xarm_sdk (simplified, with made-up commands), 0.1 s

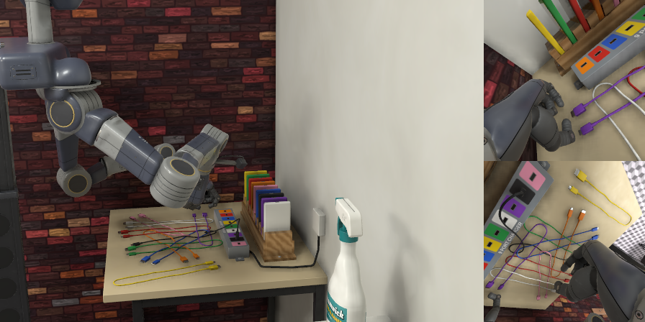R 408 -20 143, -3 86 -50, -38 -48 -79, 10, tips 15 29 125, 15 65 125, 7 43 74, -10 40 66, -21 39 60. L 527 225 14, 9 -2 -100, -97 24 -9, 13, tips 17 -27 107, 17 -67 108, 6 -44 74, -10 -40 66, -21 -39 60. Base. Camera -71 -1752 739, 34 91 -26, 94 -35 -1
right.set_servo_cartesian([408.2, -20.5, 143.4, -122.5, 19.8, -10.1])
right.set_gripper_position(89)
right.move_thumb(14.8, 28.9, 124.6)
right.move_index(15.1, 64.5, 125.4)
right.move_middle(6.6, 43.4, 74.3)
right.move_ring(-9.6, 40.0, 65.6)
right.move_little(-21.3, 39.0, 59.7)
left.set_servo_cartesian([527.1, 224.7, 13.5, -174.9, 0.0, -104.2])
left.set_gripper_position(118)
left.move_thumb(16.9, -27.1, 106.6)
left.move_index(17.3, -67.2, 107.9)
left.move_middle(6.4, -43.6, 74.4)
left.move_ring(-9.6, -40.5, 66.1)
left.move_little(-21.5, -39.3, 59.7)
base.move(0.0, 0.0, 0.0)

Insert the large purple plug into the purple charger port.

right.set_servo_cartesian([408.2, -20.3, 143.4, -122.5, 19.8, -10.1])
right.set_gripper_position(88)
right.move_thumb(14.8, 29.0, 124.7)
right.move_index(15.0, 64.3, 125.3)
right.move_middle(6.5, 43.5, 74.5)
right.move_ring(-9.7, 40.5, 65.5)
right.move_little(-21.1, 39.0, 59.8)
left.set_servo_cartesian([528.4, 231.9, 4.1, -174.9, 0.2, -103.9])
left.set_gripper_position(115)
left.move_thumb(17.0, -27.5, 105.8)
left.move_index(17.0, -67.1, 108.2)
left.move_middle(6.4, -43.2, 73.7)
left.move_ring(-9.6, -40.5, 66.2)
left.move_little(-21.0, -39.2, 59.2)
base.move(-0.2, -0.2, 0.0)
